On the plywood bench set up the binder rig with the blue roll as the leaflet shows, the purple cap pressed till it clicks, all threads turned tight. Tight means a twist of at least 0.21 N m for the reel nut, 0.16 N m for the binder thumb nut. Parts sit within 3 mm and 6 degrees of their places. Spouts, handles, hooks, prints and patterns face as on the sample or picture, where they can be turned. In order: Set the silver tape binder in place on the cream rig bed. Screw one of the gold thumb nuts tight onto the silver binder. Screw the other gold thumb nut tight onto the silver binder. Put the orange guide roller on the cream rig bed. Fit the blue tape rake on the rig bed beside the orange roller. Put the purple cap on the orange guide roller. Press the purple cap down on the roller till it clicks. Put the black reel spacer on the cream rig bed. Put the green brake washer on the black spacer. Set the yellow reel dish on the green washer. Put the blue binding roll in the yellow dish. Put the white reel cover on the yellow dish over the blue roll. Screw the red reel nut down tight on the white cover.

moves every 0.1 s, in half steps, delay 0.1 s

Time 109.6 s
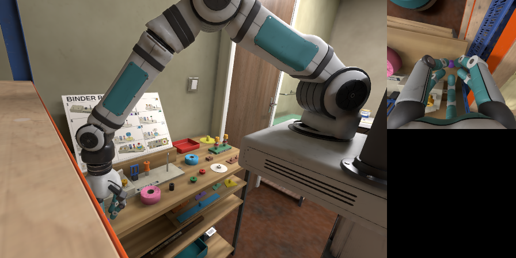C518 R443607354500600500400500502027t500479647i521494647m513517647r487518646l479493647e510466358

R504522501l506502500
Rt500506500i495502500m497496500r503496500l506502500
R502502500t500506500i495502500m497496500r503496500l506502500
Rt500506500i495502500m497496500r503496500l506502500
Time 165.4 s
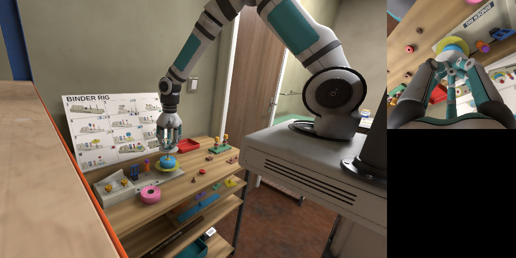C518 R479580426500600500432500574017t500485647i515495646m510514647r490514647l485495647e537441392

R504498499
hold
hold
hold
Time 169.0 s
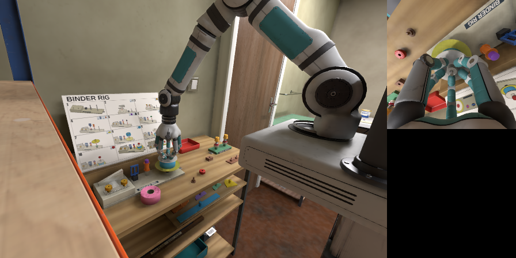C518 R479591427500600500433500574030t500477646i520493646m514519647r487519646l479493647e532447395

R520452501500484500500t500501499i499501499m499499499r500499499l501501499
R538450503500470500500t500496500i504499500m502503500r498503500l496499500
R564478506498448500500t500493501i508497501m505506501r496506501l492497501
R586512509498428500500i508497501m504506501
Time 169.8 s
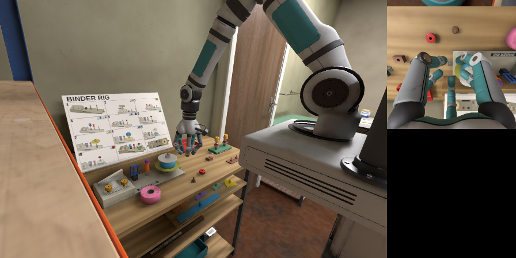C518 R502587429499600500401500512040t500472647i526491646m516523647r484522647l473491646e545437396

R574542507502434498500
R552550505500450500500
R528548502500472500500
R512538500500490500500
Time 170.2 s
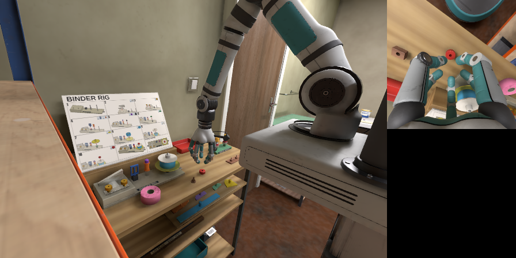C518 R518596430500600500407500462040t500472647i527491646m516523647r483522647l473491647e547440403

R504518499
hold
R502498500502500500500
hold
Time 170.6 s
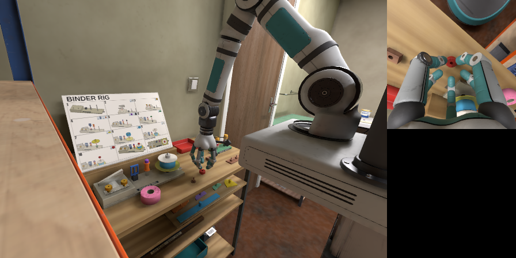C518 R519601430500600499409500458040t500472647i527491646m516523647r483522647l473491647e544443406

hold
R500508500
R500520498
R502528498
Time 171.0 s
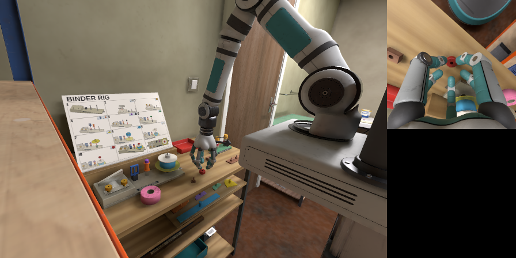C518 R519602430500600500409500458040t500472647i527491646m516523647r483522647l473491647e544444406

R502530500t500502500i499500500m499498500r502498500l502501500
R502526500t500505500i496501500m497496500r504496500l505502500
R502522498t500505500m497496500r504496500
R502512500t500505500i496502500m497495500r504495500l505502500
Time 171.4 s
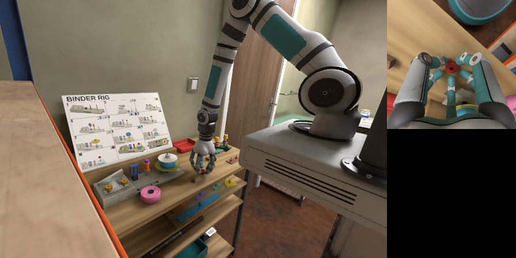C518 R519609430500600500409500458036t500474647i526491646m515522647r485521647l475492647e540449409

R502502500t500505500i495502500m497495500r503495500l505502500
Rt500505500m497495500r503495500l505501500
Rt500501500i495501500m497495500r500499499l505501500
Rt500504498i496501498m497496498r503495497l504501498
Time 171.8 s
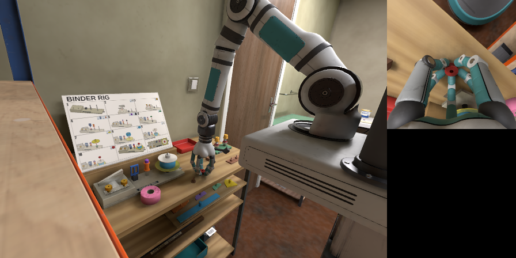C518 R519610430500600500409500458026t500479647i521493647m513517647r488517648l480494647e540450410

Rt500509495i490503494m493491493r507489493l511504494
Rt500514493i484505491m489486490r511484490l517506490
Rt500514492i483506490m489485489r512483489l518506489
R502490500
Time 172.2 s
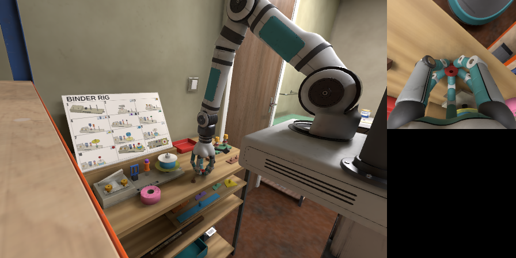C518 R519611430500600500409500458023t500480647i519494646m511516647r489516647l481494647e540450410

R502474500
R492458499500490500500i483504491
R474450497500472500500
R458450495500450500500
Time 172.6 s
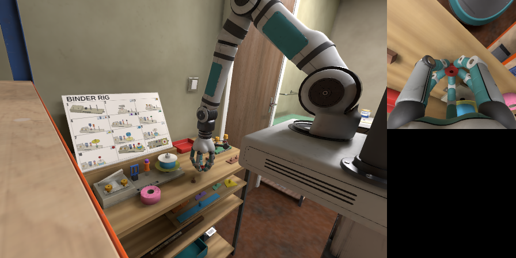C518 R517604430500600500412500453023t500480646i520494646m512516646r489516647l481494646e542446407

R446454495500428500500
R442458495500418500500
R442458495498414500500
R442458495498414500500
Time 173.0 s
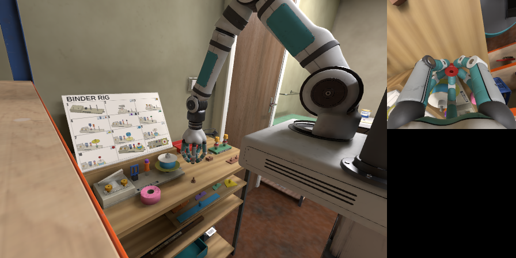C518 R505594429500600500449500414023t500480646i519494646m512516646r489516647l481494646e542442400

R442460495500414500500
R442460495500414502500
R442458495500414502500
R442458495500422500500r510483490l517507490
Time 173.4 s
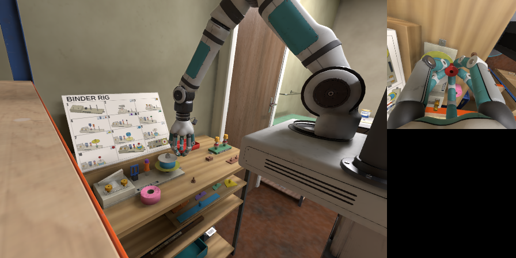C518 R491586428500600500513500401023t500480646i519494646m512516646r489516647l481494646e540440395

R444460493500436500500
R454474494500456500500
R470498498500478502500
R486510500500492502500
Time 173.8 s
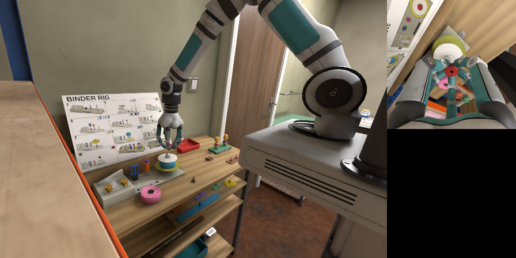C518 R480579426500600501553500415023t500480646i519494646m512516646r489516647l481494646e538440392

R496506499
hold
hold
hold
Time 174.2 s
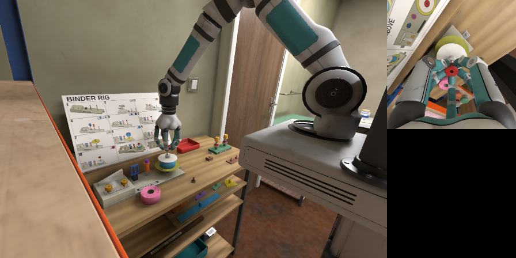C518 R478581426500600500554500416023t500480646i519494646m512516646r489516647l481494646e537441392

hold
R502510500
R502520502
R502520502
R502516500
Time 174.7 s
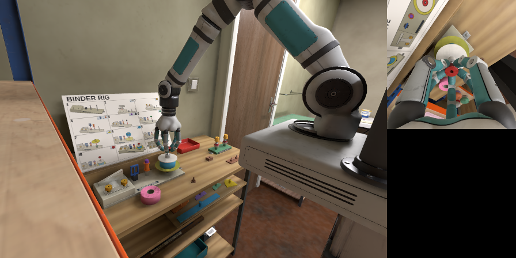C518 R478583427500600500554500416023t500480646i519494646m512516646r489516647l481494646e535443393

R502508498
hold
hold
R502500500
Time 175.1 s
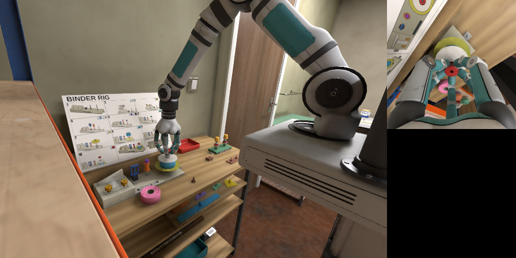C518 R478586427500600500554500416023t500480646i519494646m512516646r489516647l481494646e534444394

R502502500500504500500
R502500500500524500500
R502498500500548500500
R502498500500576500500t500513494r509483490l517507490
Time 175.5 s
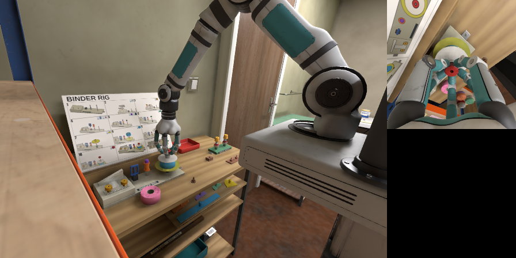C518 R478586427500600500543500410023t500480646i520494646m512515646r490516647l481494646e534444394

R502498500500596500500
R502498500500602500500
R504498501500604502500
R504498501500604502500
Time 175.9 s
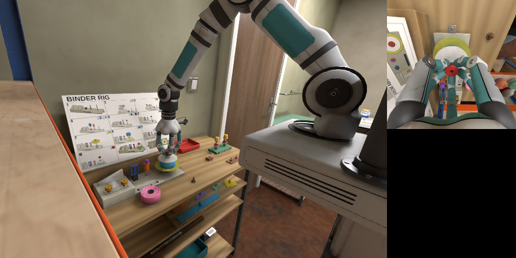C518 R478586427500600500473500404023t500480647i520494646m512515646r489516647l481494646e534444394

R502498498500604500500
R502498498500604500500
R504498499500604500500
R504498499498604500500r508483490
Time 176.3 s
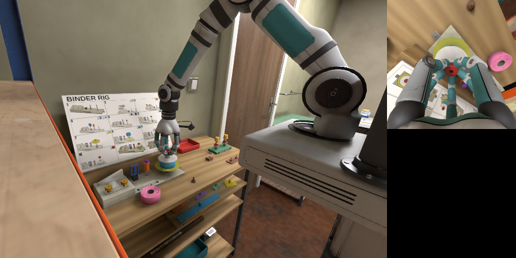C518 R478586427500600500413500452023t500480647i519494646m512515646r489516647l481494646e534444394

R504498499498604500500
R504498499500604500500
R502498498500604500500
R502498498500606500500
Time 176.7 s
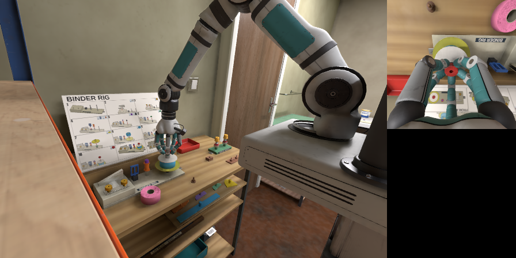C518 R478586427500600500404500528023t500480647i519494646m511516646r489516647l481494646e534444394

R502498498500606500500
R502498498500604500500
R502498498500604502500
R502498498500604502500
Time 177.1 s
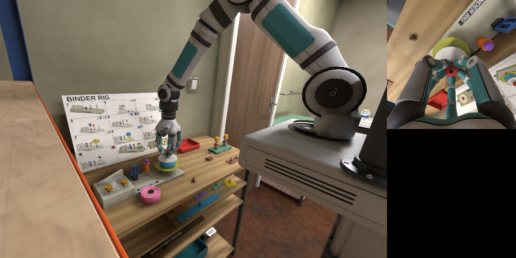C518 R478586427501600500453500588023t500480647i519494646m511516646r489516647l481494646e534444394

R502498498500604500500
R502498498500604500500
R502498498500604502500
R502498498500604502500
